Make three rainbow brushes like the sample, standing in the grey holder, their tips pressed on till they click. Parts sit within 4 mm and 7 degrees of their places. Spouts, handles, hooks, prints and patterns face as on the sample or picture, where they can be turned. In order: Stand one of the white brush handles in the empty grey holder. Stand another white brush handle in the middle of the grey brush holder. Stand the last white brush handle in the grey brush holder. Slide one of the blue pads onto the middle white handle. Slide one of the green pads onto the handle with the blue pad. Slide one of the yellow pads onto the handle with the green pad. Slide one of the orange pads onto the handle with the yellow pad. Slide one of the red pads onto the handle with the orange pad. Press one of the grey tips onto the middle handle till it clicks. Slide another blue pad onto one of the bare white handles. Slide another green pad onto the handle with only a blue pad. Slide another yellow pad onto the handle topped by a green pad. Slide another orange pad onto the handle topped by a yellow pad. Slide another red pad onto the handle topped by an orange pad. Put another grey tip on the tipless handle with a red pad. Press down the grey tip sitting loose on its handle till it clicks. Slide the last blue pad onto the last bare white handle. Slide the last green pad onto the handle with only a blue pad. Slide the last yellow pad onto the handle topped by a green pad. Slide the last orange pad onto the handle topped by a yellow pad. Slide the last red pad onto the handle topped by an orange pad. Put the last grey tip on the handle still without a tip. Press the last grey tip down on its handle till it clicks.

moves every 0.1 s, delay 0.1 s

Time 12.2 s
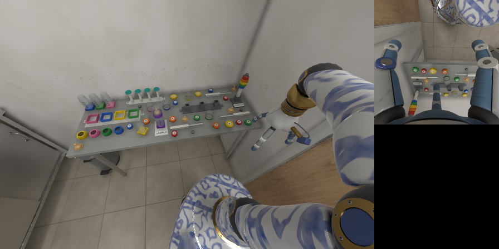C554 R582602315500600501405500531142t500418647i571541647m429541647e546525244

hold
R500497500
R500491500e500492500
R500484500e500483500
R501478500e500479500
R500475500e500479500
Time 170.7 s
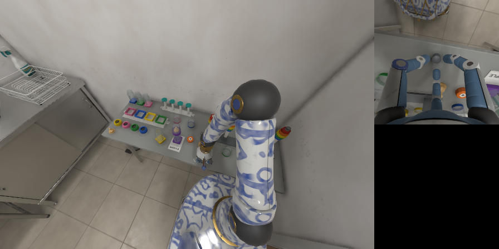C554 R529686323500600499421500561030t500477646i520511647m480511647e541546303

Rt500505500i496497500m504498500
R500500500501500499500i496497500m504498500
Rt500505500i495498500m504498500
Rt500501499i498499499m502499499
Rt500512493i484491490m516491490
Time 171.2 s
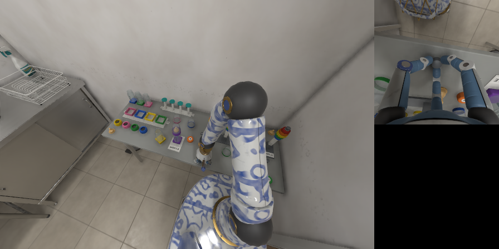C554 R529689323501600500421500561019t500483647i515509647m485509647e538548305

Rt500523486i471483478m529483478
Rt500530480i464479467m536479468
R500498500i465479469
R500487500
R501474500
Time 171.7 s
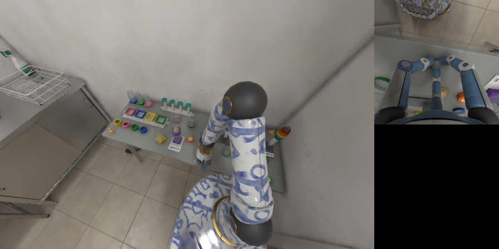C554 R529689323501600500421500561014t500485645i513508645m486508646e538548305

R501462502t500528482
R501455505
R503452509499500501500
R505453514
R507456520
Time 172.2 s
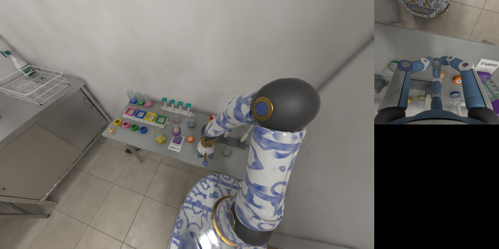C554 R530668325500600501421500561014t500485645i513507645m486508646e549535289

R508459526
R510463532
R511466535
R511467536
R512468536
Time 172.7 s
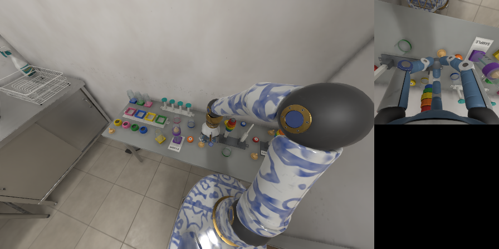C554 R535646339500600500421500561014t500485645i513507645m486508646e553531281

R512468538
R512470539
R513476540
R514483540
R512490536
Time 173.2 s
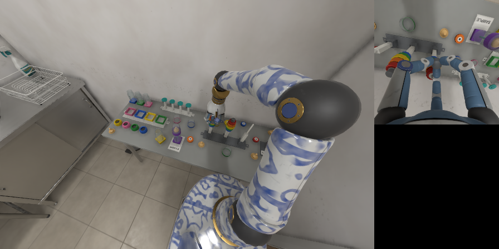C554 R541630360500600499421500561014t500485645i513507645m486508646e556535288

R509496527e508512520
R505499514
hold
hold
R500500500
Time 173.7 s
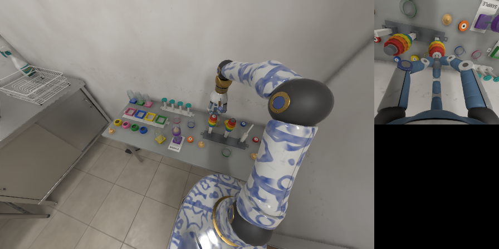C554 R545627371500600499421500561014t500485645i513507645m486508646e559540296

hold
R500503500
R499506499
R499508499
R500509499
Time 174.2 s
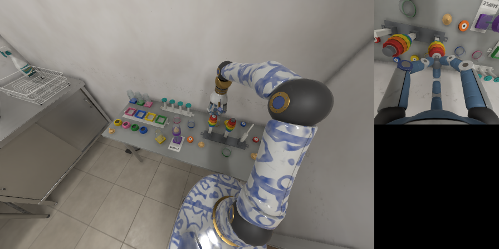C554 R545629371500600500421500561014t500485645i513507645m486508646e559540296

R501511500
R500511500t500522487i472484479m528483478
R500505500t500508497i489494495m511494495
R500501500t500499500i500500501m500500501
Rt500499500i501500500m499501500
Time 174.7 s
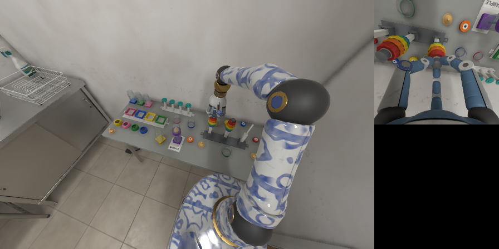C554 R545633371500600500421500561015t500485645i513508646m486508646e559541298

R500501500t500499499i501501499m499501499
R500500499t500499499i501501499m499501499
R501498500
R501488501t500499500i501500500
R501480501t500499502i499499501m501500501
R500483500t500501502i497498501m502499501
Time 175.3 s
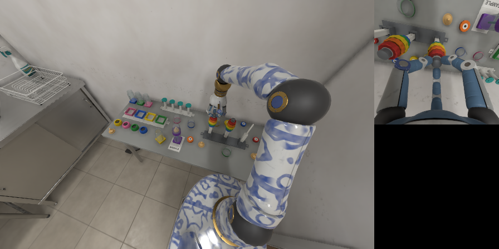C554 R545631371500600500421500561021t500482645i516509646m484510646e559541297

R500490501t500502501m503498501
Rt500505500i496498500m504497500
R500499500t500505500i495497500m504497500
R500500499501500500500t500505500i495497500m505497500
Rt500505500i495497500m505497500
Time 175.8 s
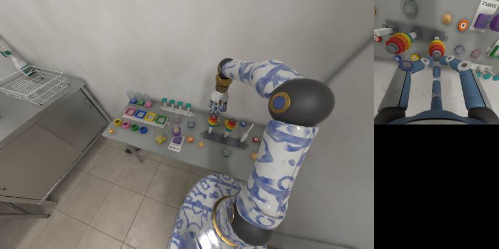C554 R545626371500600500421500561013t500485647i512507647m487507647e559540296

R500500500t500505500i495497500m505497500
Rt500505500i495497500m505497500
Rt500505500m505497500
R500504500499500500500t500506497i492495495m508496495
R499509500t500511494i485491490m515492490
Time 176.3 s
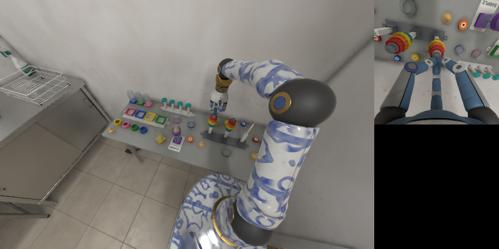C554 R545626372500600501421500561000t500492647i507504648m493504648e559539295

R499511500t500505497i493496496m507496496
R500510499m506497497
R501510499
R501513500t500507497i490495495m509495495
R501516501
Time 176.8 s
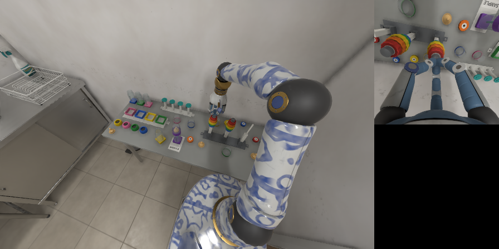C554 R545630372500600500421500561000t500492647i505502646m493503647e559540297

R501519500
R501520500
hold
hold
R501510500
R500500500499499500500t500507497i492496497
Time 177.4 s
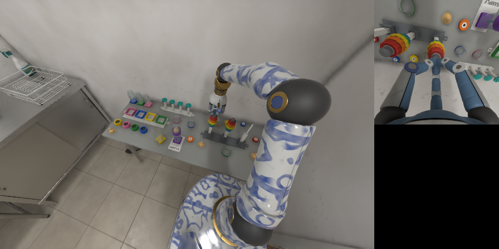C554 R545630372500600501421499561000t500492647i505502646m493503647e559541298

R501491501500498500500t500499499i499500499m502500498
R505485502501497500500t500485500i513508500m488508500
R515491507502493499500t500476500i522513500m479513500
R525503512502488499500t500478500i522513500m479513500
R534514516502486498500m486508500
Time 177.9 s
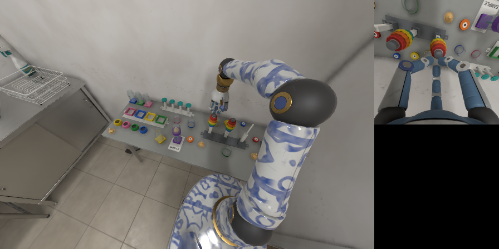C554 R548626373501600502417499556020t500480647i514508646m485508647e560540296

R538522518502486498500
R539526517502486498500
R539528516502487498500
R539530514502487498500
R539531513502487498500
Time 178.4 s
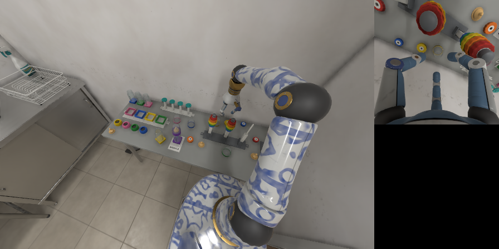C554 R568637382503600505405501533050t500467647i529517646m471516647e569547303

R538532512502488498500
R537532511502489498500
R537532511503489498500
R537533511503488498500
R537533511502487498500
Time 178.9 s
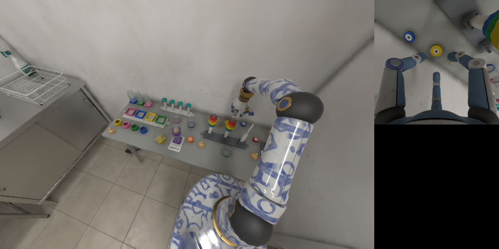C554 R589655389504600509401503510051t500467647i529517646m471517647e580559310

R537533511502487498500
R537532510503488498500
R535530509503488498500
R530525508502490498500
R522519506501492499500
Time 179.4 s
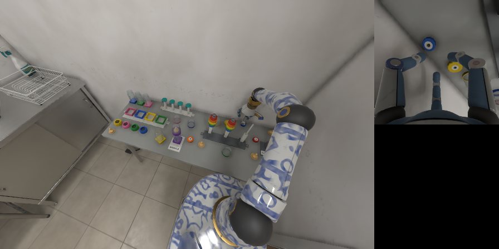C554 R607671394505599513401506489051t500467647i529517646m471517647e592576314

R511510503
R503503501
R500500500501500499500
hold
hold
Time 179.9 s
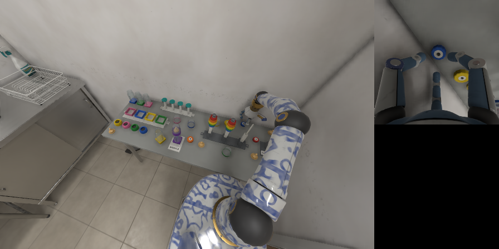C554 R615678396505599514403508479051t500467647i529517646m471517647e595583316

R500511501
R500523501t500503500i498499500m503499500
R500526501t500505500i496498500m505498500
R500521500501501500500t500505500
R500511500t500505500i496498500m504497500
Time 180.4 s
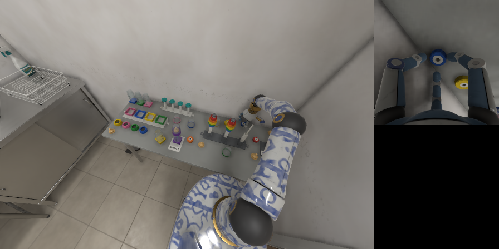C554 R615685396505599514402508479046t500469647i528516646m473516647e595587317

Rt500505500i496498500m504497500
Rt500505500i496498500m504497500
Rt500501500i499499500m505497500
Rt500502499i498498499m503499499
Rt500505498i494495497m506496497
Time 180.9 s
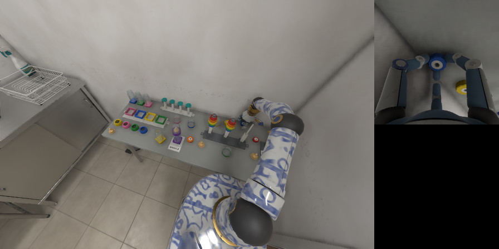C554 R615688397505599515402508480037t500475647i524515647m478513647e595589317

Rt500509497i489494496m509495496
Rt500507498i491495497m507496497
R500498500i492496497
R500488499500502500500i492495497
R498476498500505500500
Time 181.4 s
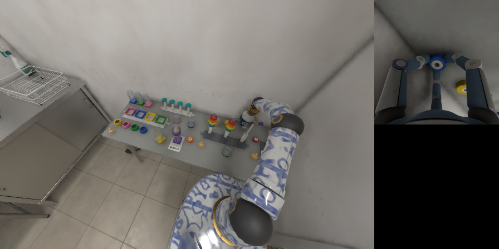C554 R615688397505599515402508480035t500475647i523514646m479512646e595588317

R494466493500510500500
R490462488499515501500
R488460483499517501500
R486460481499518500500t500507497i491494496m509495496
R486459480499518500500t500508497i489493496m510495496
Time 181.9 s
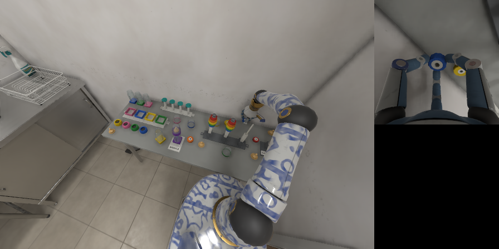C554 R611670392507599514400507501035t500475647i523514646m479512646e591572312

R486459479499518500500t500509496
R487459477499517500500
R488459476499517500500m510494496
R489460474499518501500t500508497i488493495
R490462472499518501500
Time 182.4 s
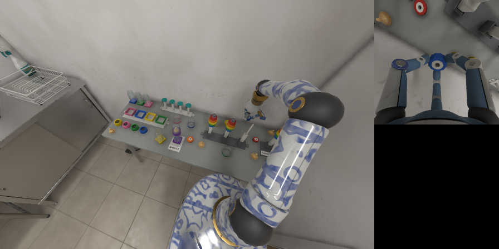C554 R604648380512599511406508533034t500476646i524514647m479512646e581551302

R491465469499518500500
R492467466499518500500
R493471465499518501500
R495476466499517501500
R496487474499514500500
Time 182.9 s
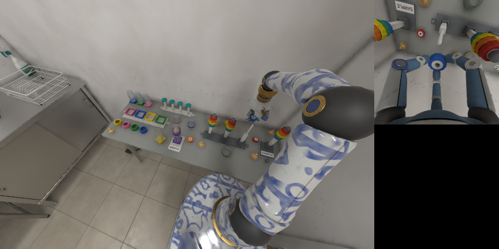C554 R599630363514599507422507563034t500476646i523514646m479512646e571537286

R497497484499510500500
R499502493499505500500
R500501498499502500500
hold
hold
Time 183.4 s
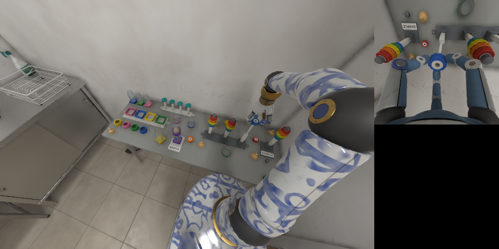C554 R598627354515599504433508574034t500476646i523514646m479512646e567533281

R501504500499500502500
R501509500499500503500
R500513500500500502500
R499518499
R500527499
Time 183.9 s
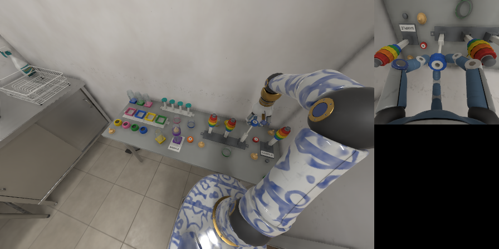C554 R598630354513599503433507574034t500476646i523514646m479512646e569535283

R500535500
R500540500
R499539499
R499531499i489492495m511495496
R500521499t500506498i491494496m508496497
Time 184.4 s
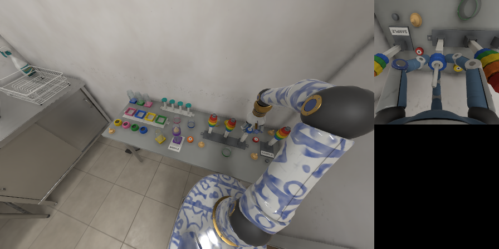C554 R598649354512599503433506574034t500476646i523514646m479512646e573539290

R501510500t500502499i497498499m503499499
Rt500499500i500501500m499500500
Rt500499500i501501500
Rt500498500i501501500m498501500
Rt500498500i502501500m498501500
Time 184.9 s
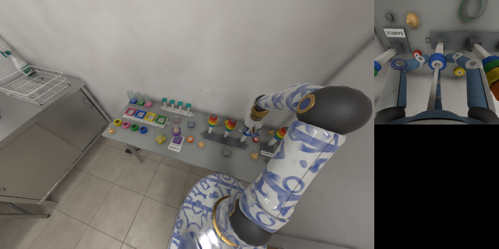C554 R598655354512599503433506574037t500474646i525515647m478513647e574541293

Rt500496500i503502500m496502500
Ri503501500m496502500
Rt500497500i501500500
Rt500498500
hold
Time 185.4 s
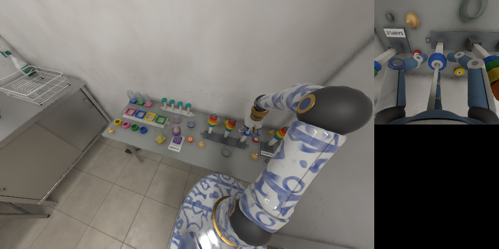C554 R598655354512599503433506574046t500470646i528516647m473515647e574541293

hold
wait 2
R500485500
R500469500t500497500i502501500m497502500
R500458499t500494500i505503500m495503500
R501456499t500494500m495503500
